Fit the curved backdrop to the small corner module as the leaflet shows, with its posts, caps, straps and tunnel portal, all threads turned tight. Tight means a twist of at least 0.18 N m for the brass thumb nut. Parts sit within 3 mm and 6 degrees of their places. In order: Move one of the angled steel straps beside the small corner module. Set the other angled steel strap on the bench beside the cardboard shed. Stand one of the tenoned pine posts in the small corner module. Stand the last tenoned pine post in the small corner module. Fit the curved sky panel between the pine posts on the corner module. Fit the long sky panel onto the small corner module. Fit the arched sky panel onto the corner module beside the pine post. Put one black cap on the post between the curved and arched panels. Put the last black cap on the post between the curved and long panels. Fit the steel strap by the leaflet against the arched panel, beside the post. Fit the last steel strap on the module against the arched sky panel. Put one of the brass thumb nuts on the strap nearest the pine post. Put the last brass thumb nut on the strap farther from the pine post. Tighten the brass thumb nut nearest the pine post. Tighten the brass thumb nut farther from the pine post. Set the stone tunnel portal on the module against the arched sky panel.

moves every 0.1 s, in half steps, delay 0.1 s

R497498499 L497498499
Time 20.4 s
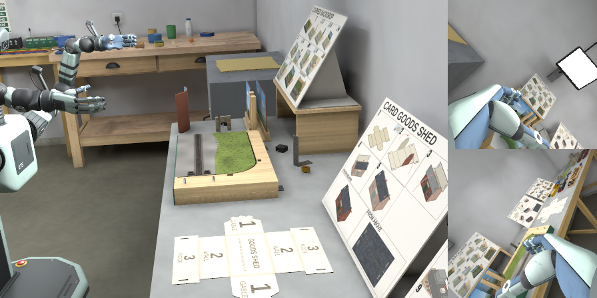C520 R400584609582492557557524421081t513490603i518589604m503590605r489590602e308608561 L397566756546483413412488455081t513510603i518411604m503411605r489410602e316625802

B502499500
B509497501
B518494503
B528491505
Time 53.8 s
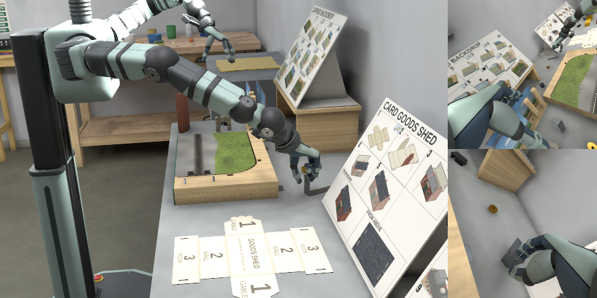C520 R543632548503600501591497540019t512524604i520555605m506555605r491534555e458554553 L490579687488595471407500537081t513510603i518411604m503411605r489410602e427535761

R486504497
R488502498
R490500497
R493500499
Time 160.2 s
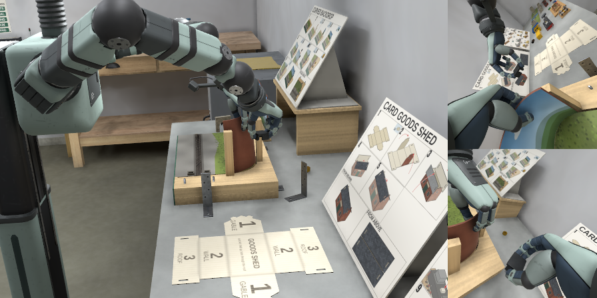C520 R517597541486595528589499546026t514517604i520556605m505555605r491537547e451521478 L507603571512599499438508578000t513468604i519456605m505458605r492469550e462549654

L494496502
L493492505499500498500
L494492502498500496500
L497494499
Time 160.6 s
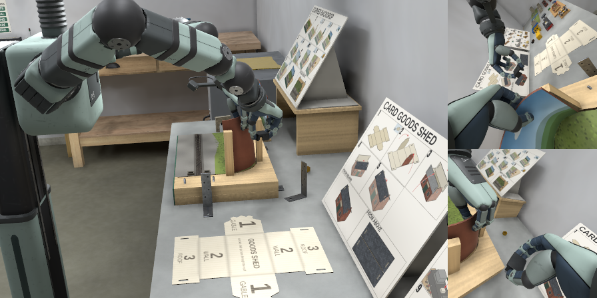C520 R517597540486595528589499546026t513517605i520556605m505556605r491537547e451521478 L507602571513599499439509578000t513468604i519456605m505458605r492469550e461549654

hold
hold
L498498501
hold
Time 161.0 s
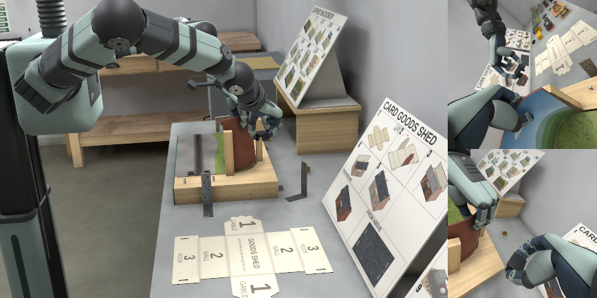C520 R517597540486595528589499546026t513517605i520556605m505556605r491537547e451521478 L507602571514599499439510578000t513468604i519456605m505458605r492469550e461549654

hold
hold
hold
L500500500
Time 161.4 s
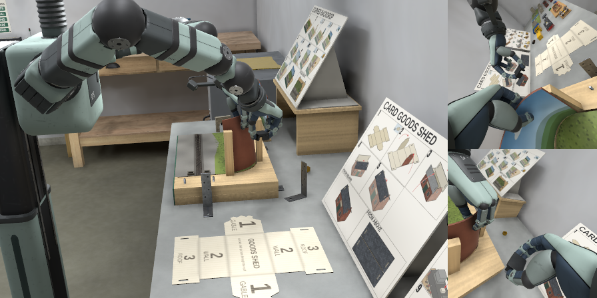C520 R517597541486595528589499546026t513517605i520556605m505556605r491537547e451521478 L507602571514599499439510578000t513468604i519456605m505458605r492469550e461549654

L502502499
L500504500
L498504501
L496504502
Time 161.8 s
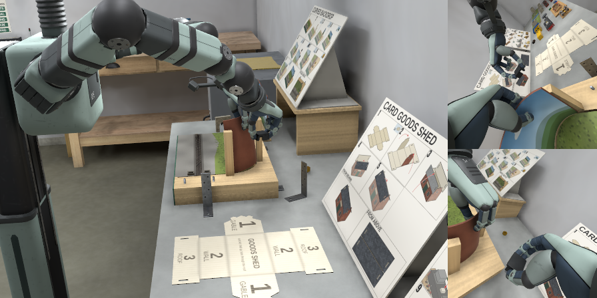C520 R517597540486595528589499546026t513517605i520556605m505556605r491537547e451521478 L507602571514599499439510578000t513468604i519456605m505458605r492469550e461549654

hold
hold
hold
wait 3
L494496502499500503500
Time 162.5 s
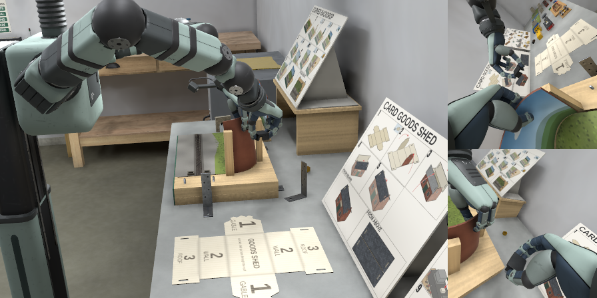C520 R517597541486595528589499546026t513517605i520556605m505556605r491537547e451521478 L507603571514599499439510578000t513468604i519456605m505458605r492469550e461550654

L493490505
hold
L498494501
L497498499e501508497
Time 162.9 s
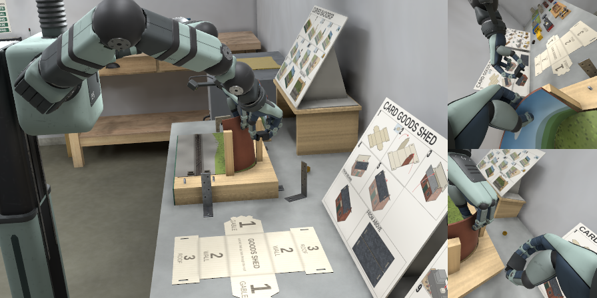C520 R517597541486595528589499546026t513517605i520556605m505556605r491537547e451521478 L507602571512599498439509578000t513468604i519456605m505458605r492469550e461549654

Le501508497
hold
hold
hold
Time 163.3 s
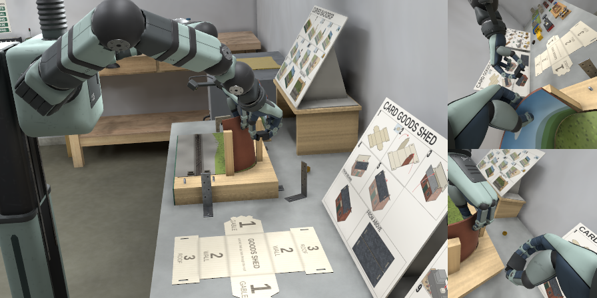C520 R517597540486595528589499546026t513517605i520556605m505556605r491537547e451521478 L507602571512599498438509578000t513468604i519456605m505458605r492469550e461550654

hold
hold
L498500501
L501500502
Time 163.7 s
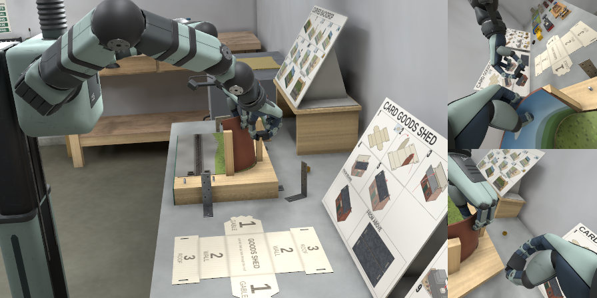C520 R517597541486595528589499546026t513517605i520556605m505556605r491537547e451521478 L507602571512599498438509578000t513468604i519456605m505458605r492469550e461550654

hold
L498500501
hold
L496498502
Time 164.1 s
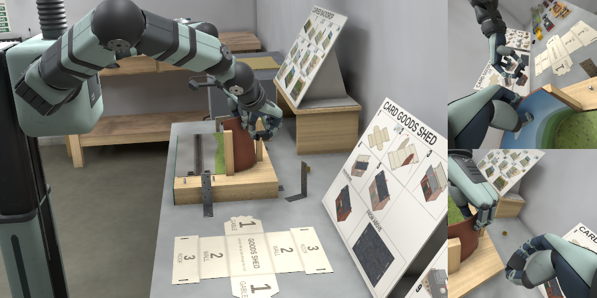C520 R517597541486595528589499546026t513517605i520556605m505556605r491537547e451521478 L507602571512599498438509578000t513468604i519456605m505458605r492469550e461550654

hold
hold
hold
L498500501
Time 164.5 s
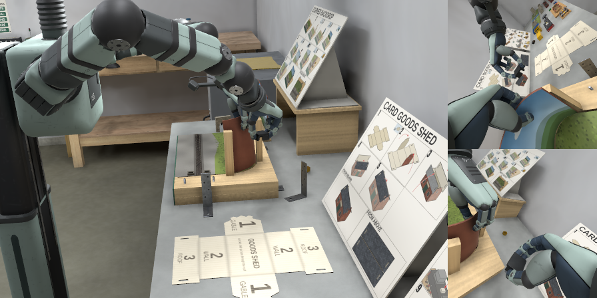C520 R517597541486595528589499546026t513517605i520556605m505556605r491537547e451521478 L507602571512599498438509578000t513468604i519456605m505458605r492469550e461550654

L499502503
hold
hold
hold
